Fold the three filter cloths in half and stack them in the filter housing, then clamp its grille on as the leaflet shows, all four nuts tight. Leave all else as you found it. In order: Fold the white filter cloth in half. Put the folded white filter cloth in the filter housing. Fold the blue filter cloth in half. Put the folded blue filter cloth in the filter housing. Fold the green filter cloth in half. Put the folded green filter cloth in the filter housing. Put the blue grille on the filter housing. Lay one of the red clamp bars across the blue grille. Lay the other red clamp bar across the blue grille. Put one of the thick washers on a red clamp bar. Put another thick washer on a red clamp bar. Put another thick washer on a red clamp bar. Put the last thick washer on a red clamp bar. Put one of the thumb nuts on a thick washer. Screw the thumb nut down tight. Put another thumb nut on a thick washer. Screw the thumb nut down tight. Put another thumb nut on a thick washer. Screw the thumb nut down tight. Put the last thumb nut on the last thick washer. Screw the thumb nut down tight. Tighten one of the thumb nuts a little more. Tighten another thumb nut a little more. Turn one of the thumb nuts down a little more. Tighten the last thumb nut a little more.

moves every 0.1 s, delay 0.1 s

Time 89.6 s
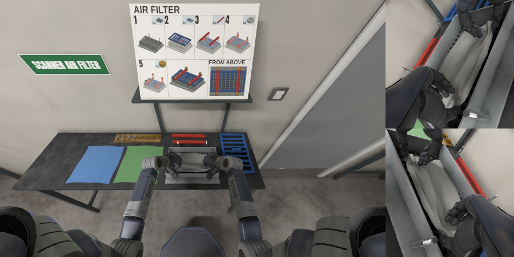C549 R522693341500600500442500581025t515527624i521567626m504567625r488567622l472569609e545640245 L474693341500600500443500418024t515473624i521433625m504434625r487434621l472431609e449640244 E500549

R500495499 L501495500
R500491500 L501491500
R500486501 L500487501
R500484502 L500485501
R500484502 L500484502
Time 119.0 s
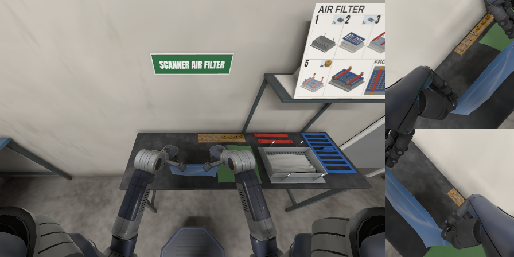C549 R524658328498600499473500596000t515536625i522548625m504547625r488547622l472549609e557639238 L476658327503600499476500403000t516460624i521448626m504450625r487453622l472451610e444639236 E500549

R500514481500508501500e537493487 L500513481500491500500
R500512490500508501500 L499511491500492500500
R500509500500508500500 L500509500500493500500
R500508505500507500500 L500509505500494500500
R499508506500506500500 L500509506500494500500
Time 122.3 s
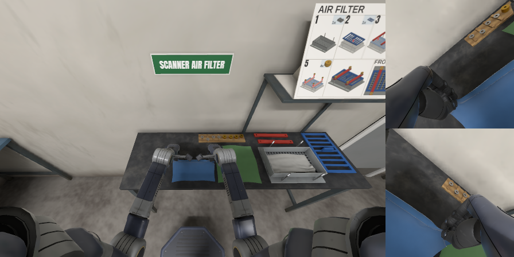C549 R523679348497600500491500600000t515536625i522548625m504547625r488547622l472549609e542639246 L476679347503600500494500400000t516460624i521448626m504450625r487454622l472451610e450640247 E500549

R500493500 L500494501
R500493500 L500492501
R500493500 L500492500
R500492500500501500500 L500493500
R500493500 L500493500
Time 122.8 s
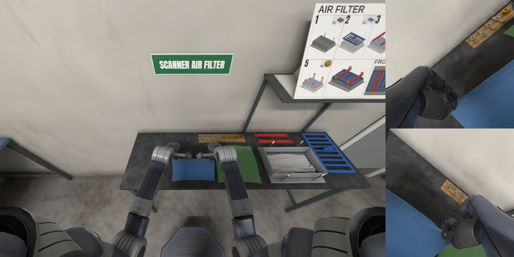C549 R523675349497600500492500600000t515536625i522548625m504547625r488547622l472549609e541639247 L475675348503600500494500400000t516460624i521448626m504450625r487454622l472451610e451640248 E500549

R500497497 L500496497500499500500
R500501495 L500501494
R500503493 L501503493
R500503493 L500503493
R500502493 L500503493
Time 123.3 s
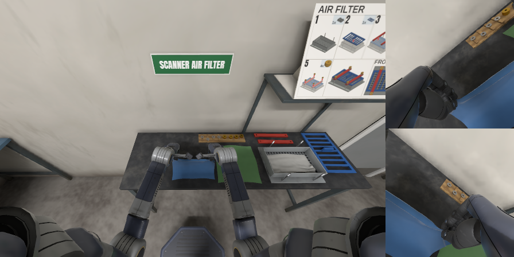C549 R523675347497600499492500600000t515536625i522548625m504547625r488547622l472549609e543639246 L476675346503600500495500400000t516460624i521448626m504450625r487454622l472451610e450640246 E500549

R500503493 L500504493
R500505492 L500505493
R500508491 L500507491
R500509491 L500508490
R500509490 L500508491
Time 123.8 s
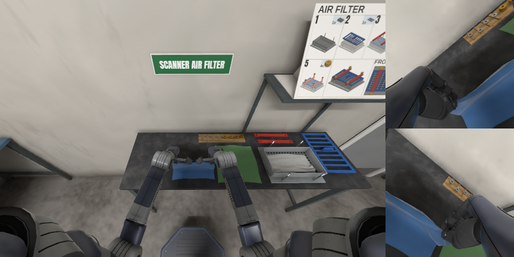C549 R523679343497600500492500600000t515536625i522548625m504547625r488547622l472549609e548640242 L475679342503600500495500400000t516460624i521448626m504450625r487454622l472451610e447640242 E500549

R500508490 L500509491
R500508491 L500509490
R500509491 L500509490
R500509490 L501508491
R500509490 L500508491
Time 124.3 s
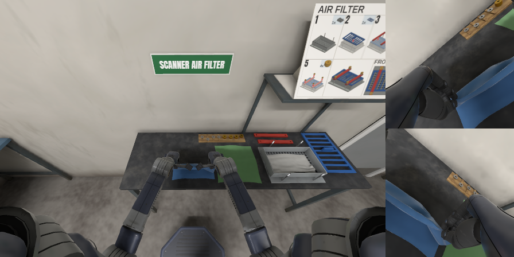C549 R524683339497600500492500600000t515536625i522548625m504547625r488547622l472549609e553640240 L476683338503600500495500400000t516460624i521448626m504450625r487454622l472451610e445640239 E500549

R500508491 L500508491
R500508491 L500509491
R500508491 L499509490
R500509490 L500508490
R500509490 L500508491
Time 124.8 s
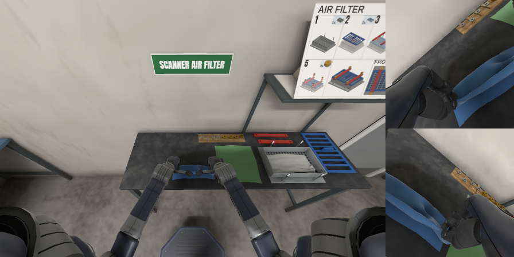C549 R523689333497600499492500600000t515536625i522548625m504547625r488547622l472549609e561639236 L476689333503600500495500400000t516460624i521448626m504450625r487454622l472451610e442639234 E500549

R500508491e513498498 L500509491
R500508491 L500509491
R500507492 L500508492
R501507493 L500507493
R500507493 L500506493
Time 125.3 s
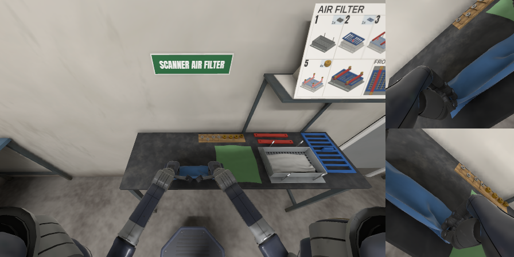C549 R524693329497600500492500600000t515536625i522548625m504547625r488547622l472549609e567638235 L476693329503600500495500400000t516460624i521448626m504450625r487454622l472451610e440639231 E500549

R500506494 L500505493
R500503496 L500503496
L500501498
R500500499
hold
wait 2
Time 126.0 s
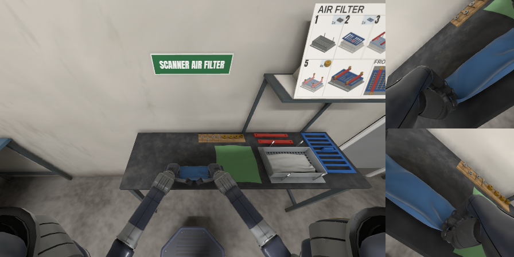C549 R524695328497600499492500600000t515536625i522548625m504547625r488547622l472549609e568637235 L476695327503600500495500400000t516460624i521448626m504450625r487454622l472451610e439638230 E500549

R500499499t501515494i498493497m500498498r499503500l500503501 Lt501490496i499509497m500500499r500497500l500497500
R500498499t500501498i500508501m500511500r499514502l498511502 L500499499t500503499i500495500m500489501r499486502l498489501
Rt500486500i500523502m500524501r499521501l499523501 Lt500518501i500483501m500482501r499478502l499477501
Rt501481500i500528501m500526501r499528501l500524500 L500498499500501500500t500522501i500476500m500480501r500474500l500477500
R500499499t500482501m500517500r501517498l502515499 Lt500519501m500487500r501483498
R500498499t500491500m500509499l502507499 Li500489498m500490500r501491498l502492499
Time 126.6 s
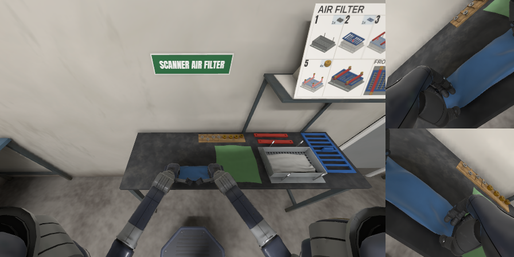C549 R524695328497600499492500600034t515522624i521571627m504571626r486573623l471573611e568637235 L476695327503600500494500400032t515478624i521430627m504431626r486428623l471427610e439638230 E500549

Rr501502499l501505499 L500499499t500503500l501495499
R499498498 L500498499
R499496499r500501500 L500496499
R500494500 L500494500
R500493501 L500494500
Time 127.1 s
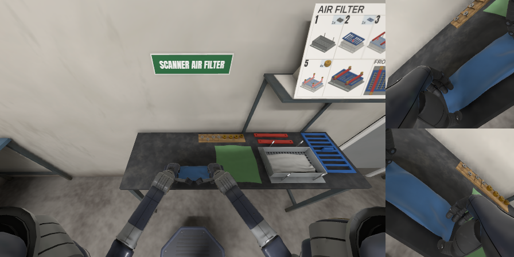C549 R523693328497600499492500600045t515516624i521576626m504577625r487577622l472579610e568637234 L476694327503600500494500400045t515483624i521424625m504423626r487423622l472421609e439638230 E500549

R500493500 L500494500
R500494500 L500493500
R500494501 L500493501
R500495505498501500500 L499495505497499500500
R500496509495502500500 L499497509494498500500
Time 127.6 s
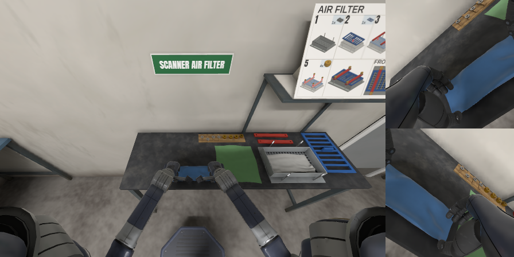C549 R524690329497600499492500600045t515516624i521576626m504577625r487577622l472580610e567637235 L476690328503600499494499400045t515483624i521424625m504423626r487423622l472421609e439638230 E500549

R500497511493502500500 L499497511493498500500
R499497511493502500500 L500497511493497499500
R500496510493502500500 L500497510493497499500
R500496509493502500500 L499496510494498500500
R500497510494503500500 L499496510494498500500
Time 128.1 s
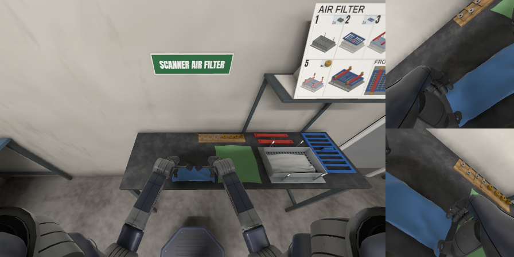C549 R524689334496599486496514599045t515516624i521576626m504577625r487577622l472580610e552640240 L476689334505599486499486401045t515483624i521424625m504423626r487423622l472421609e446640240 E500549

R500497510494502500500 L500497509494498500500
R500498505496501500500 L500498505496499500500
R501499501
L500499499
L501499498500500500500
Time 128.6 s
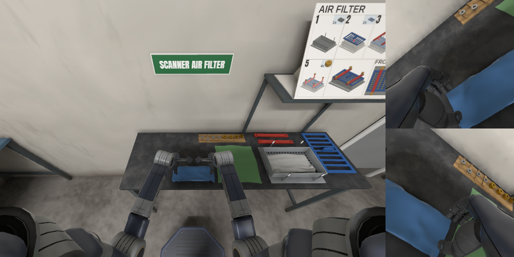C549 R524688337496598479499521598045t515516624i521576626m504577625r487577622l472580610e542639246 L475688337506598479501479402045t515483624i521424625m504423626r487423622l472421609e450640247 E500549

hold
hold
R499505500 L500505500
R499511500 L500511500
R500513499500500501500 L500513500
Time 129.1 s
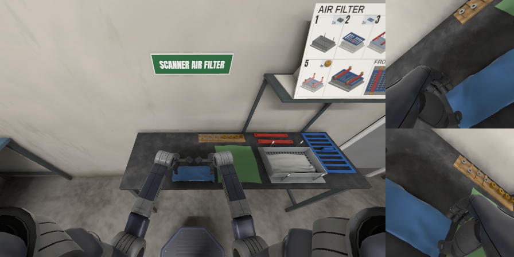C549 R523689338496598479499521598045t515516624i521576626m504577625r487577622l472580610e542639246 L476689337506598479501479402045t515483624i521424625m504423626r487423622l472421609e450640247 E500549

R500513499 L500513499
R500513500 L500513499
R500512500 L500512499500499500500
R500507499 L500507499
hold
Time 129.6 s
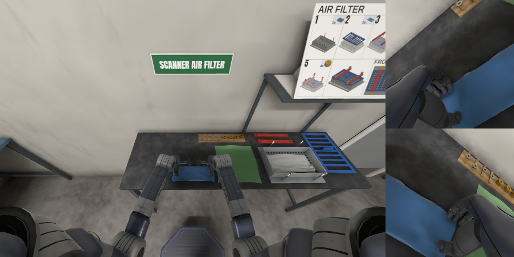C549 R523697338495598479499521598045t515516624i521576626m504577625r487577622l472580610e542639246 L476697337506598479502479402045t515483624i521424625m504423626r487423622l472421609e450640247 E500549

L500500499
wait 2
R500500499 L500500499
R500501499 L500501499
Lm500499500
R500501499i500501499
hold
L500501499
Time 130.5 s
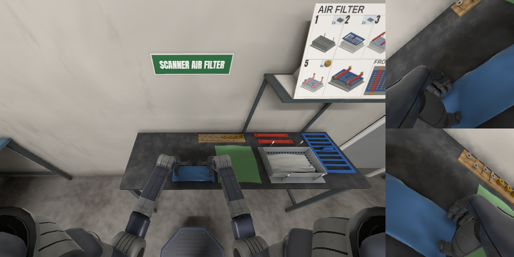C549 R523697338495598480499520598045t515516624i521576625m504577625r487577622l472580610e542639246 L476697337506598479502479402045t515483624i521424625m504424625r487423622l472421609e450640247 E500549

Rm500500501
Lm501498500
Li500499500
hold
R500501499m500501501 Lm500498501
R500501503 L500501503
R500501507 L500501507
R500500509 L500501510i500498501
R500500510i500500501m500504501 L500500511i500497501m499496502
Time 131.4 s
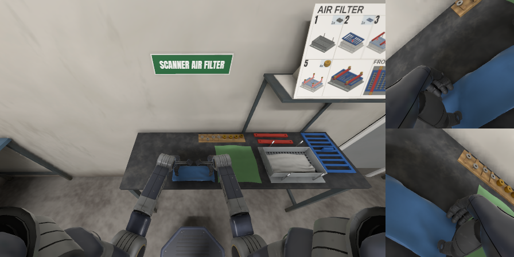C549 R523697340495598479499521598044t515516624i521577625m504574625r487577622l472580610e540639248 L476697339506598479502479402043t515483624i521425625m504425625r487423622l472421609e451640249 E500549

R500501510m500505501 L499501511m499495502
R500501510 L499501510i500495501m499495502
R500501509m500507501 L499501510m500493501
R500501509 L500501510i500494500
R500501509i500502500m500508501 L500501511i500493500m500492501
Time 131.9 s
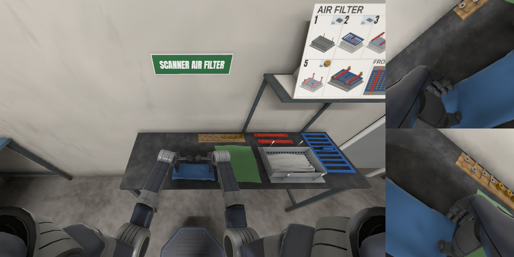C549 R523697346495598479499521598043t515516624i521575626m504574625r487577622l472580610e534637254 L476697345506598479501479402043t515483624i521426626m504425625r487423622l472421609e453639255 E500549

R500501510 L499501511
R501501510m500508501 L499501511
R501501510 L499501510i500495500m500494502
R500501510 L500501511m500493502
R500501510i501502500m500508502 L500501510
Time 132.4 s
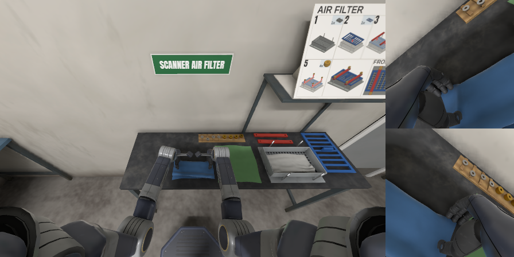C549 R523697351495598479499521598044t515516624i521576626m504576624r487577622l472580610e531636260 L475697350506598479501479402045t515483624i521423625m504424625r487423622l472421609e455638260 E500549

R500501509 L500501510
R500501509i500502499 L499501510
R500501509 L499501511i500497501
R500501509 L499501510
R500501506i500499501m500508503 L500501506
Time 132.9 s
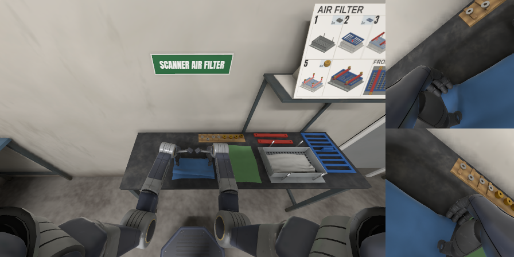C549 R523697356495598479499521598045t515516624i521578625m504576625r487577622l472580610e529634264 L475697355506598479502479402045t515483624i521422625m504424625r487423622l472421609e456637264 E500549

L500501503i500497500m500493501
hold
Rm499510502
R500501500 L500500500
R501497499501500500500m499510502 L499497500502500500500
R501493496503500500500 L499493498504501501500
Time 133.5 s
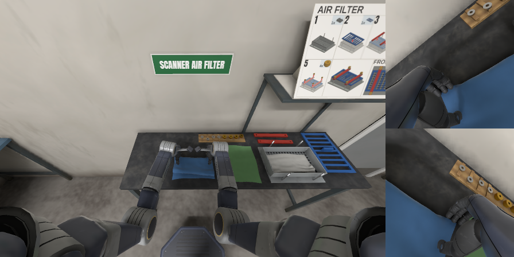C549 R523697357495598480499520598045t515516624i521577626m504577626r487577622l472580610e529634264 L475697356506598480502479402047t515483624i521421626m504421625r487423622l472421609e456636264 E500549

R501494490 L500494491i500502500
R500497483m500498499 L501496483501500500500i500503500m500504500
R500499480m500493498 L500498480m500506499
R500500481 L500499482
R500502488m500496499 L500502489
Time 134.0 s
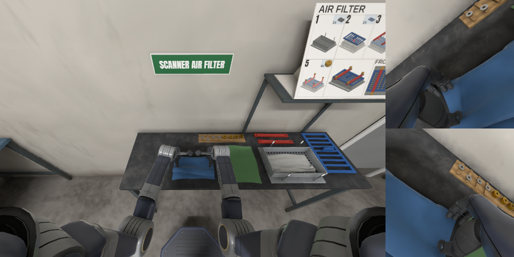C549 R524695351495598482499518598048t515516624i521577626m504581626r487577622l472580610e533636256 L475695350505598483501483401047t515483624i521423626m504420626r487423622l472421609e454638257 E500549

R500504495 L500505496m500501500
R500505499 L500506499
R500505499 L500505499
L500502498
hold
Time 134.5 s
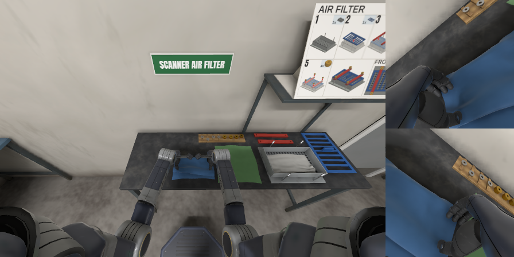C549 R524697348495598482499518598045t515516624i521577626m503577625r487577622l472580610e535637254 L475697347505598483501483402045t515483624i521423626m504423625r487423622l472421609e453639254 E500549

R500501498m501500501
hold
L500501499
hold
hold
R500502498
L500502499
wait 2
R499502499
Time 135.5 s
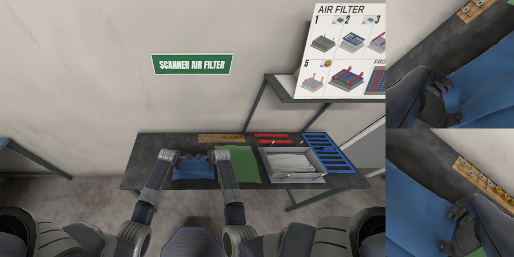C549 R524697348495598483499517599045t515516624i521577626m504577625r487577622l472580610e535637254 L475697348505598483501483401045t515483624i521424626m504423625r487423622l472421609e453639255 E500549

R499502502 L500501502
R499502506m500500501 L500501506
R499501508m500501501 L500501509
R500501510m500504501 L500501510
R500501511i500503500 L500501510i501496500m499497501
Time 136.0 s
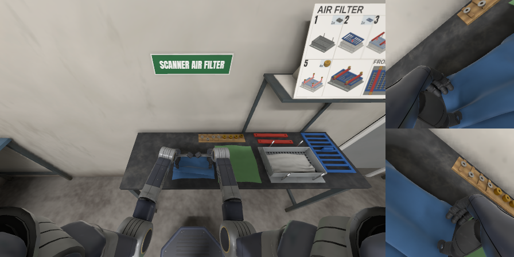C549 R523697351495598482499518598042t515516624i521574625m504573625r487577622l472580610e533637257 L475697351505598483501483402043t515483624i521426625m504426625r487423622l472421609e454638258 E500549

R500501511i500504500m500506501 L499501510m499496501
R500501510 L499501510i500495500
R500501510i500505500m500507501 L500501510m500494501
R501501510m499508502 L500501510i500495501
R501501510 L499501510m500493502
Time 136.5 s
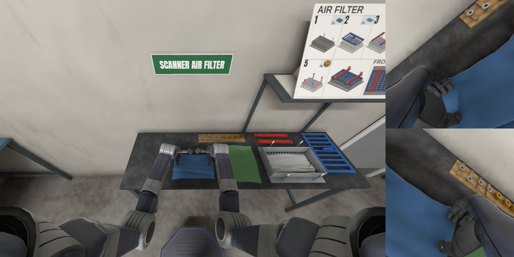C549 R523697357495598482499518598043t515516624i521575625m504574624r487577622l472580610e530635263 L475697356505598483501483402043t515483624i521425625m504426625r487423622l472421609e456637263 E500549

R501501511i500504501m499508502 L499502509i500495501
R500501511 L500502510m500493502
R500501510m500508502 L500502510i500494500
R500502510m500508502 L499501511m500492502
R500502511 L499501510
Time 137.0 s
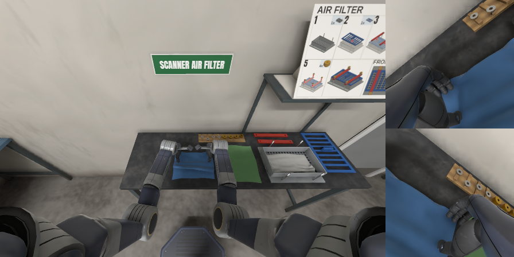C549 R523697362495598482499518598045t515516624i521578626m504576625r487577622l472580610e528632269 L475697361505598483501483402044t515483624i521424625m504425625r487423622l472421609e457635268 E500549

R500501511m500508502 L500501510m500492502
R501501511m500509502 L500501510m500492502
R501501510m500509501 L500501510m500491502
R500501510i500502500 L500501510m500491501
R500501510i500501499 L500501509i500499501
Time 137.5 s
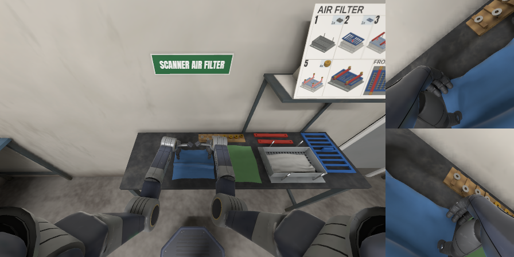C549 R523697368495598482499518598046t515516624i521578626m504577625r487577622l472580610e527629275 L475697367505598483501483402046t515483624i521420625m504424625r487423622l472421609e458633273 E500549

R500501510 L500501510
R501501510i501500500 L500501510i500499500
R501501510i500498500m500508502 L499501510i500498500
R501501510 L499501509m499494501
R500501510 L500501510i500499500m499494502
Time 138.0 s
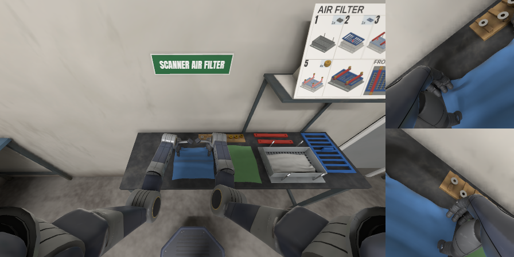C549 R523697373495598482499518598045t515516624i521577625m504577625r487577622l472580610e527626281 L475697371505598483501483402046t515483624i521422626m504422625r487423622l472421609e459630278 E500549

R500501510 L500501509
L499501506
Li500501500
Rm500508502
L500501500
R501500500 L500500500i500501500
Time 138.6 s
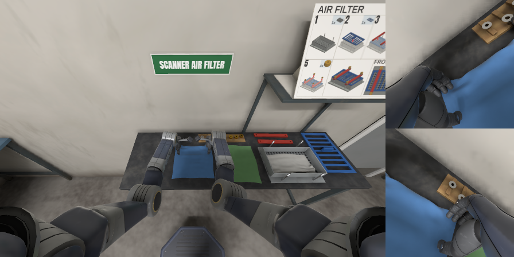C549 R523697375495598482499518598045t515516624i521577625m504577625r487577622l472580610e527625283 L475697374505598483501483402045t515483624i521422626m504423625r487423622l472421609e459629281 E500549

R501496500 L500495500
R500492499 L500491498
R500493490502500500500 L500493490502500500500m500498500
R500497479504500500500m500495499 L500497480504500500500m501505499
R500499473504500500500m500493498 L500498475504500500500m501506499
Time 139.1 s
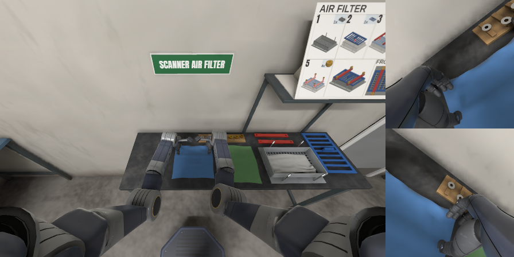C550 R523695370495599485499515599048t515516624i521577625m504583627r487578622l472580610e527628275 L475695369505599485501485401047t515483624i521423626m504418626r487423622l472421609e458632273 E500549

R500499474504500500500 L501498475504500499500m500505499
R500500476504500500500m500497499 L500500477504500499500
R500501479504500500500 L500502479503500500500
R500503487 L500504487
R501506495 L501505495
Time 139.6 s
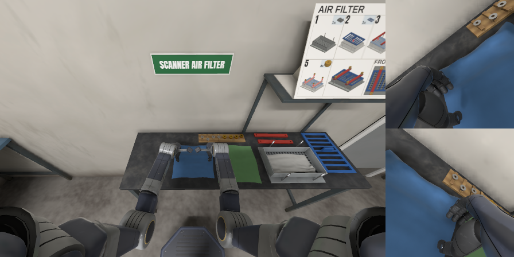C549 R523695361495600492499508600045t515516624i521577625m504577625r487578622l472580610e531635262 L475695359505599491501491400045t515483624i521423626m504423626r487423622l472421609e455637262 E500549

R500507499 L501506499
R500506499 L500506500
R500503499
L500501499
hold
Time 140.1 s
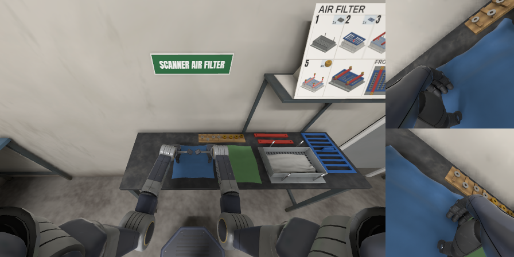C549 R523698360495600492499508600045t515516624i521577625m504577625r487578622l472580610e532635261 L475698359505599491501491400045t515483624i521423626m504424625r487423622l472421609e455637261 E500549

hold
Rm500500501 Lm500499500
hold
R500501499 L500501498
Rm499500501
L500502499m500499501
L500502499500500500500
hold
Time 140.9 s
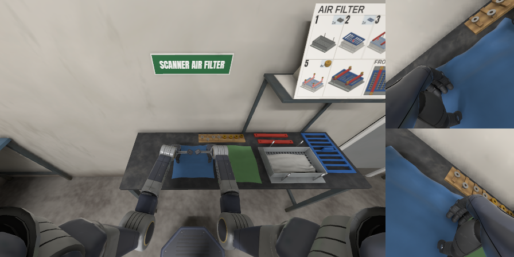C549 R523698361495600492499508600045t515516624i521577625m504576626r487578622l472580610e532635262 L475698360505600492501492400045t515483624i521424625m504424625r487423622l472421609e455637261 E500549

Rm500501500 Lm500498501
hold
R501501498
R501501495 L500501496
R501501493 L500501493
R501502491 L500501491
R500502490 L500502490m500500501
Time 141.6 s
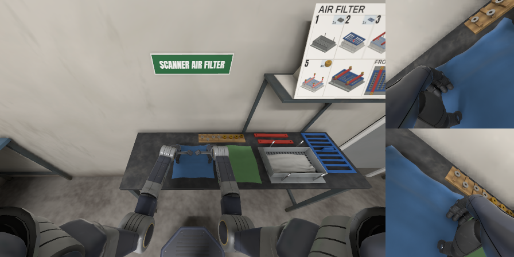C549 R523698359495600492499507600047t515516624i521577625m504580626r487578622l472580610e533636259 L475698358505600492501492400046t515483624i521424625m504420626r487423622l472421609e455638259 E500549

R500502490m500497500 L500502489m500502501
R500502490m500495500 L500503489m500504500
R501503490 L500504489m500506500
R501503490m500494500 L500503490m500508499
R500503490 L499503489m500508499
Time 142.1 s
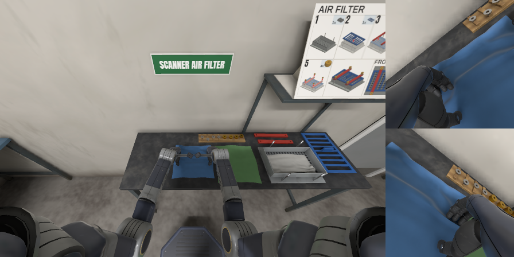C549 R524698355495600493499507600047t515516624i521577625m504580626r487578622l472580610e535637256 L476697354505600493501493400047t515483624i521424625m504419626r487423622l472421609e453638256 E500549

R500503489m500494500 L499503489m500508499
R500503489m501494499 L500502490m500506499
R500503489m501493499 L500502490m500506499
L500502493
hold
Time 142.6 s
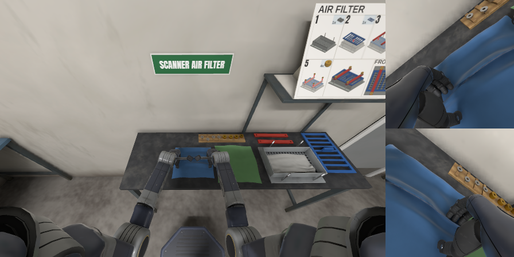C549 R523698352495600493499507600045t515516624i521577625m504577625r487578622l472580610e537638253 L475698351505600492501492400044t515483624i521424625m504425625r487423622l472421609e452639253 E500549

Lm500502500
Lm500501500
hold
R500502500m499498500 L500502501m501500500
R500502504 L500502505m500499500
R501502507 L500502508m500498501
R501502508m500501501 L500501509i500497500m500497501
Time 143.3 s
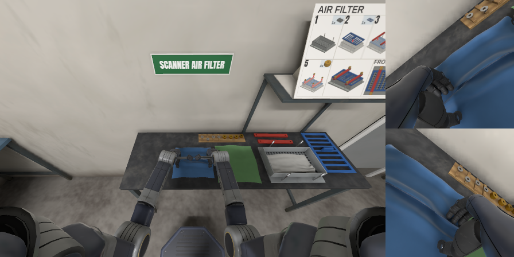C549 R523698354495600492499508600042t515516624i521575625m504572624r487578622l472580610e536638254 L475698352505600492501492400041t515483624i521427625m504427624r487423622l472421609e453639255 E500549

R501502509m500504502 L500501510i500494501m500495502
R500502509i500504501m500506502 L500501510m500494502
R500501509m500508502 L499501510i501494501
R500501509i500506501m500510502 L499502510i501494500m499493501
R500502509i501506501m500510502 L500502510m499492501
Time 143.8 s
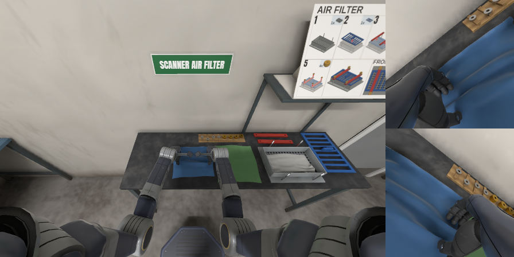C549 R523698359495600492499508600041t515516625i521574625m504572624r487577622l472580610e533636260 L475698358505600492501491400042t515483624i521425625m504427625r487423622l472421609e455638261 E500549

R500502509i501506501m500510502 L500502509i500494500
Ri501507501m500510502 L499502506m500492502
R500502503i500507501m500510502 Li500495501m500492502
hold
Rm499509502 Lm500491502
